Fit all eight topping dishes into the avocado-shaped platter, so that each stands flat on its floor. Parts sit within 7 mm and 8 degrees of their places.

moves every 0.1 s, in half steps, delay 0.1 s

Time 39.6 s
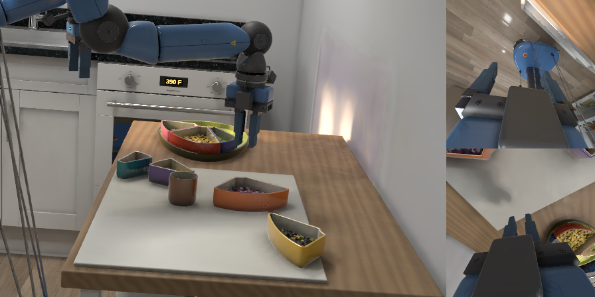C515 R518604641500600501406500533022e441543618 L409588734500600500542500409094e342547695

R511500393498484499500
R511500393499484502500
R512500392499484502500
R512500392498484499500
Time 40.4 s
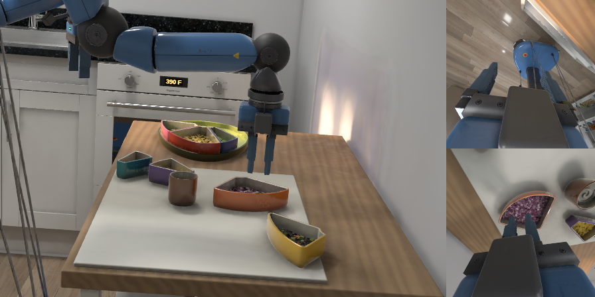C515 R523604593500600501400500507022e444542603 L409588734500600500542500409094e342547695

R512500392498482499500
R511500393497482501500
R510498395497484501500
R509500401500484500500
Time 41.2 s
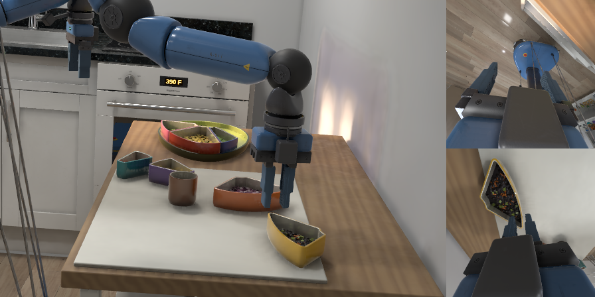C515 R527605550500600501402500482022e457531584 L409588734500600500542500409094e342547695

R500508488500496500500
hold
R500502500
hold
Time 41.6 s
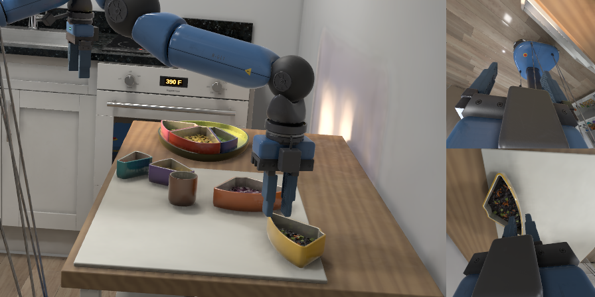C515 R528607546500600501402500478022e459529581 L409588734500600500542500409094e342547695

hold
hold
R500516500500498500500
R501534498
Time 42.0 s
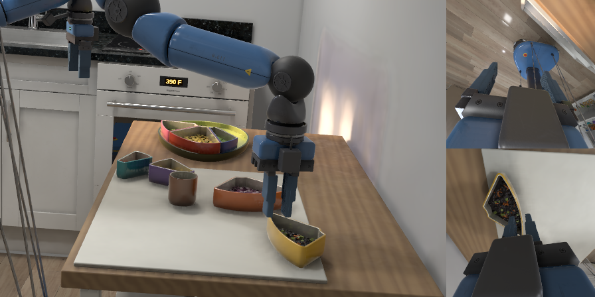C515 R528607546500600500402500478022e459529581 L409588734500600500542500409094e342547695

R501538498
R501534498498500499491
R500526500
R500514500
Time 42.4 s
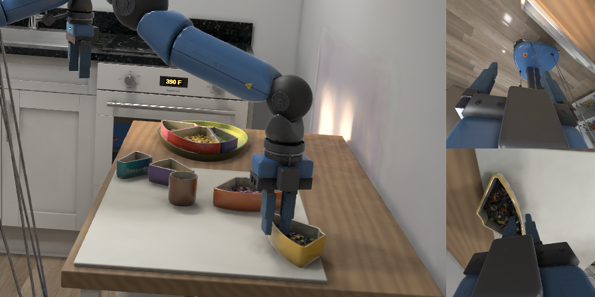C515 R528616546500600500403500477022e462525580 L409588734500600500542500409094e342547695

hold
hold
R499498502500500500487
hold
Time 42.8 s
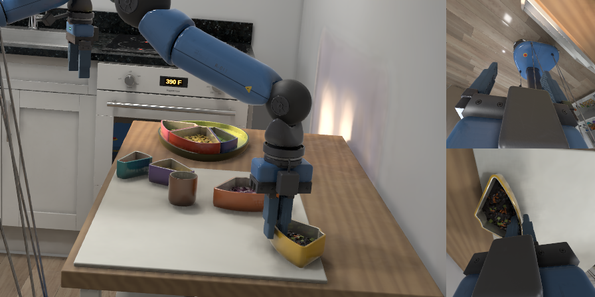C515 R528617546500600500403500477013e463524579 L409588734500600500542500409094e342547695

R500500500
hold
hold
hold
R500480500
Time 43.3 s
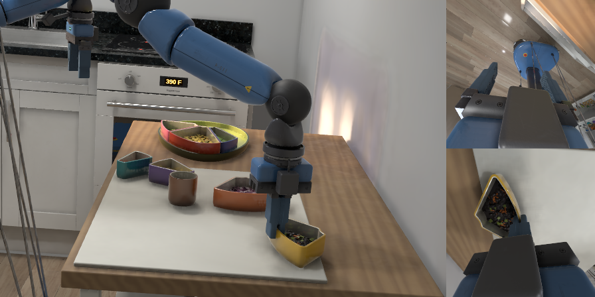C515 R528617546500600500403500477004e463524579 L409588734500600500542500409094e342547695

R500458500
R503436499
R500424500
R497440501
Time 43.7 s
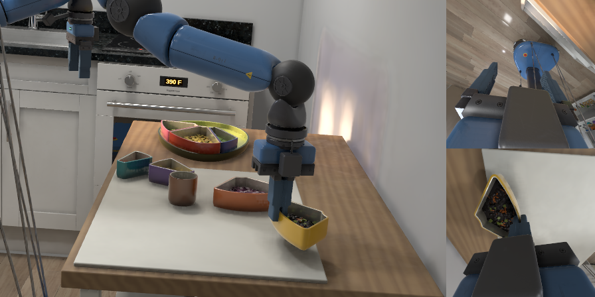C515 R528606546500600500403500477004e459528581 L409588733500600500542500409094e342548695

R497466501
hold
R503496499
hold
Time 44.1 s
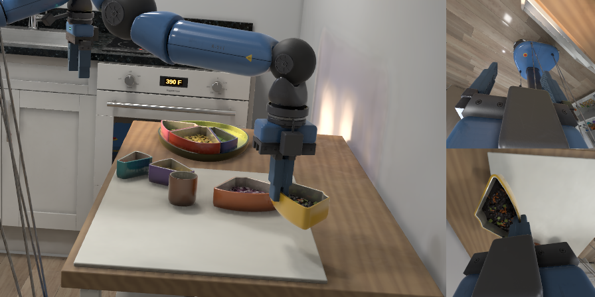C515 R528600546500600500403500477004e457530582 L409588734500600500542500409094e342547695

hold
hold
B503505500
B507514500
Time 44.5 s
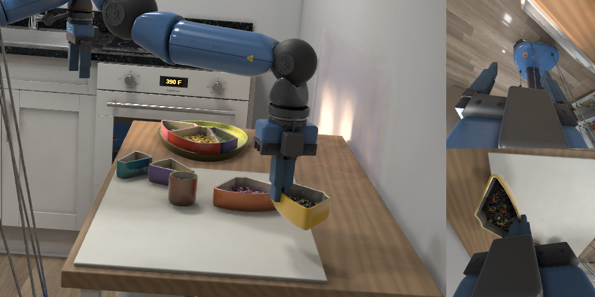C515 R528600546500600500403500477004e458530582 L409588734500600500542500409094e342547695

B512525500
B516535500
B520543500
B523550501
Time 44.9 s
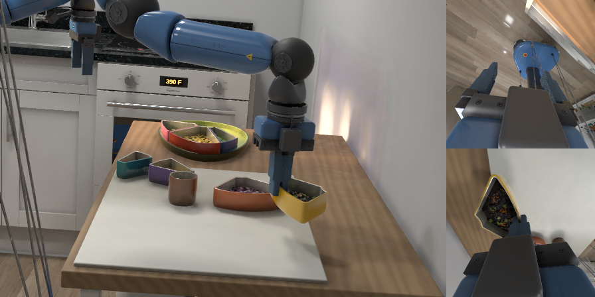C515 R528601558500600501403500477004e458530593 L410588746500600501542501409094e342547706

B525554501
B526557500
B527558500
B527558500
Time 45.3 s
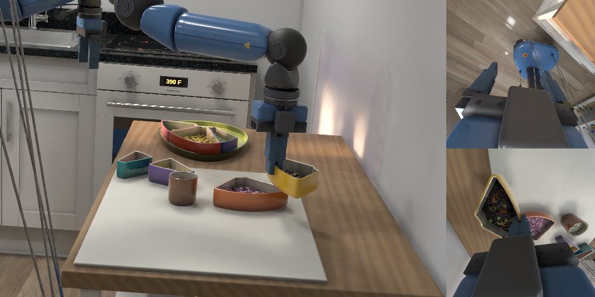C515 R528600587500600500403500477004e458530619 L409588774500600500542500409094e342547732

B526555500
B524551500
B521546500
B518539500
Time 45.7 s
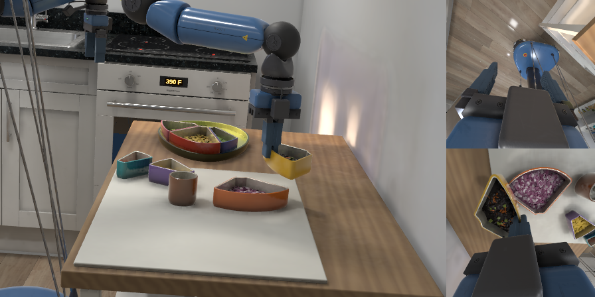C515 R528600614500600500403500477004e458530646 L409588801500600500542500409094e342547759

B514530500
B510521501
B505511500
hold
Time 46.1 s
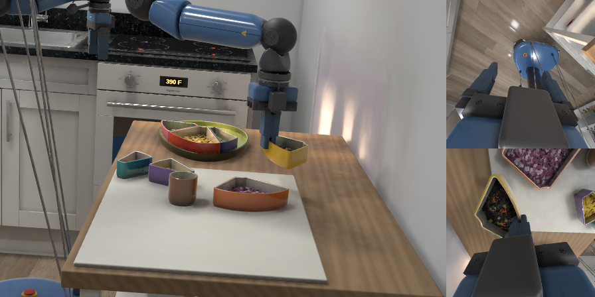C515 R528600627500600499403500477004e458530662 L409588815500600500542500409094e342547775

hold
hold
R498498499
hold
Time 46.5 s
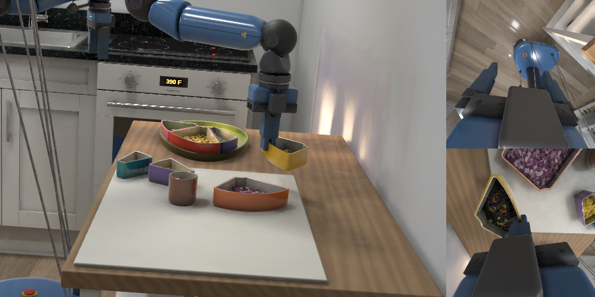C515 R528600626500600500403500477004e458530663 L409588814500600500542500409094e342547775

hold
hold
hold
hold
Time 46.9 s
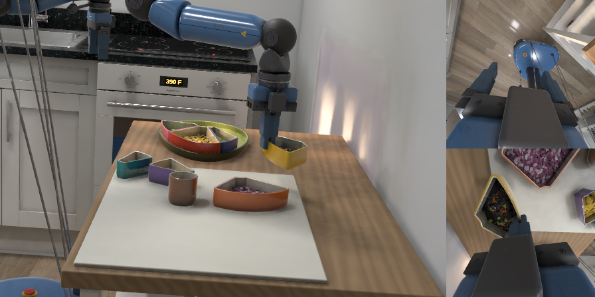C515 R528600627500600500403500477004e458530663 L409588815500600500542500409094e342547775

hold
R498498515500486500500
R496498536500468500500
R495498552500454500500
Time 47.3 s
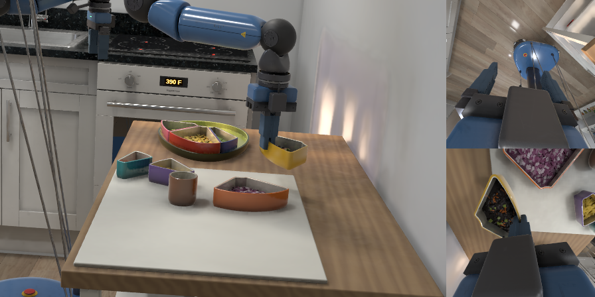C515 R528600629500600500405500469004e457531664 L409588814500600500542500409094e342547776

R494496561498444499500
R492498568500438500500
R491498573500436500500
R494498572501438498500
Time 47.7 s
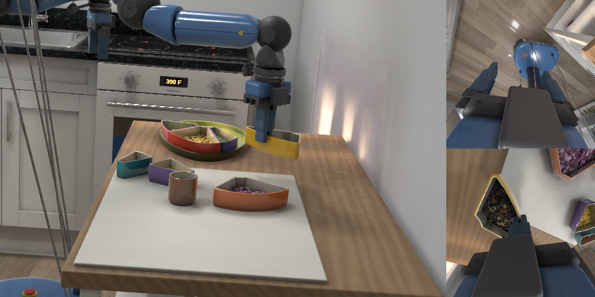C515 R527600641500600499423499437004e453536671 L409588815500600500542500409094e342547776

R493500574501438498500
R493500574500438500500
R493498574500438500500
R493498574500438500500
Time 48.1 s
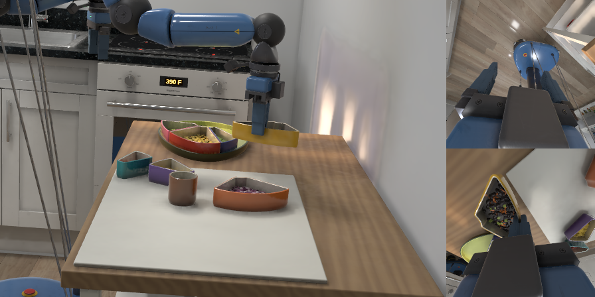C515 R525600659500600499467499406004e448540678 L409588814500600500542500409094e342547776

R493500574502438501500
R493498574502438501500
R493498574500438500500
R493498574501438498500
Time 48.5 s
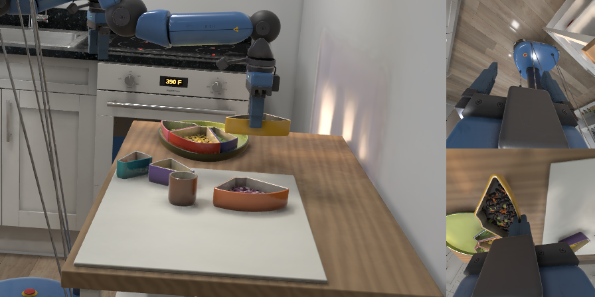C515 R524600676500600499515499401004e445542684 L409588814500600500542500409094e342547776

R493498574501438498500
R493498574500438500500
R493498574502438501500
R493500574502438501500
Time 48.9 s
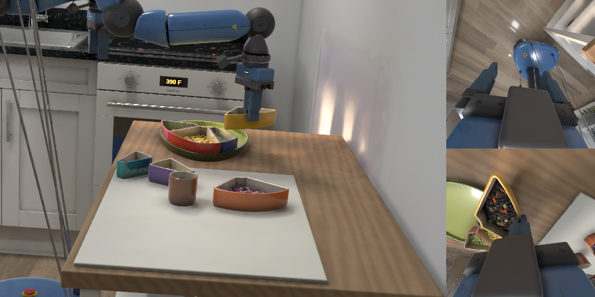C515 R522600692501600499559499419004e442543690 L409588814500600500542500409094e342547776

R494502572500438500500
R495506568500438500500
R496508559502440501500
R496512543502446501500
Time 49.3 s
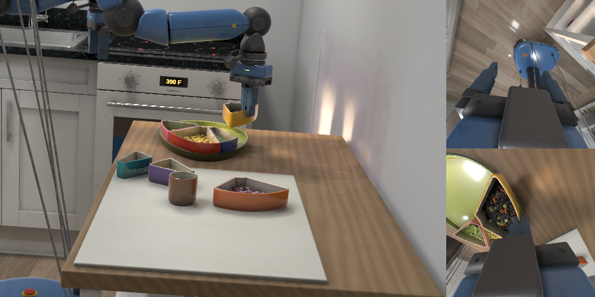C515 R521602708500600499590499456004e442543694 L409588814500600500542500409094e342547776

R496514528501456498500
R498512515501470498500
R497506505502484501500
R499502502502494501500
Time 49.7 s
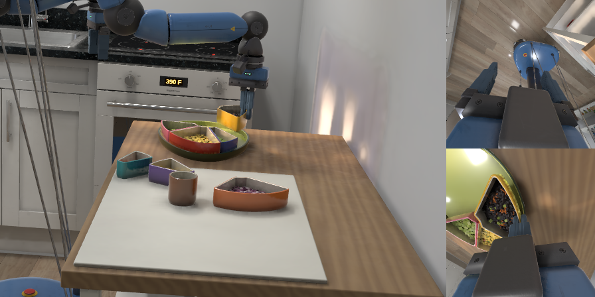C515 R520605713501600500599499484004e442543697 L409588814500600500542500409094e342547776

R500500500500498500500
hold
hold
hold
R501500503
